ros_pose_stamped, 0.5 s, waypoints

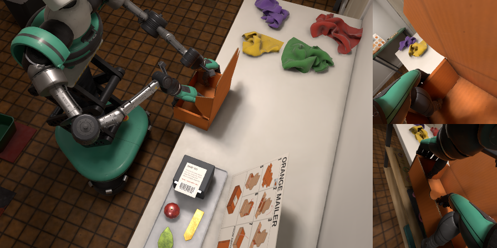R 525 -23 819, 0 -6 -100, 84 55 -4, 96, tips 16 -8 123, 21 106 124, 4 107 125, -12 107 122, -28 104 102. L 580 128 823, 6 -7 -100, -45 -89 4, 24, tips 16 -28 123, 21 -69 125, 4 -65 123, -12 -65 122, -28 -68 110. Base. Camera 819 -864 2073, -18 51 -84, 94 34 0
right_pose: {position: {x: 0.5255, y: -0.0226, z: 0.8185}, orientation: {x: 0.475, y: 0.879, z: -0.029, w: 0.015}}
right_gripper: {position: 0.0960}
right_thumb: {thumb_x: 0.0158, thumb_y: -0.0083, thumb_z: 0.1226}
right_index: {index_x: 0.0210, index_y: 0.1058, index_z: 0.1242}
right_middle: {middle_x: 0.0042, middle_y: 0.1065, middle_z: 0.1250}
right_ring: {ring_x: -0.0124, ring_y: 0.1071, ring_z: 0.1218}
right_little: {little_x: -0.0285, little_y: 0.1045, little_z: 0.1022}
left_pose: {position: {x: 0.5800, y: 0.1277, z: 0.8229}, orientation: {x: 0.971, y: -0.233, z: 0.036, w: 0.027}}
left_gripper: {position: 0.0239}
left_thumb: {thumb_x: 0.0164, thumb_y: -0.0279, thumb_z: 0.1227}
left_index: {index_x: 0.0209, index_y: -0.0689, index_z: 0.1249}
left_middle: {middle_x: 0.0040, middle_y: -0.0646, middle_z: 0.1233}
left_ring: {ring_x: -0.0123, ring_y: -0.0655, ring_z: 0.1216}
left_little: {little_x: -0.0280, little_y: -0.0675, little_z: 0.1095}
base: {forward: 0.0000, left: 0.0000, turn_left: 0.000}

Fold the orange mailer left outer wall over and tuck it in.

right_pose: {position: {x: 0.5211, y: -0.0260, z: 0.8031}, orientation: {x: 0.475, y: 0.878, z: -0.057, w: -0.007}}
right_gripper: {position: 0.0845}
right_thumb: {thumb_x: 0.0151, thumb_y: -0.0069, thumb_z: 0.1230}
right_index: {index_x: 0.0209, index_y: 0.1058, index_z: 0.1243}
right_middle: {middle_x: 0.0061, middle_y: 0.0926, middle_z: 0.1280}
right_ring: {ring_x: -0.0124, ring_y: 0.1065, ring_z: 0.1218}
right_little: {little_x: -0.0285, little_y: 0.1047, little_z: 0.1023}
left_pose: {position: {x: 0.5808, y: 0.1345, z: 0.8234}, orientation: {x: 0.970, y: -0.232, z: 0.042, w: 0.062}}
left_gripper: {position: 0.0000}
left_thumb: {thumb_x: 0.0180, thumb_y: -0.0576, thumb_z: 0.1115}
left_index: {index_x: 0.0205, index_y: -0.0430, index_z: 0.1170}
left_middle: {middle_x: 0.0039, middle_y: -0.0562, middle_z: 0.1226}
left_ring: {ring_x: -0.0123, ring_y: -0.0586, ring_z: 0.1216}
left_little: {little_x: -0.0271, little_y: -0.0605, little_z: 0.1095}
base: {forward: 0.0005, left: 0.0003, turn_left: 0.000}
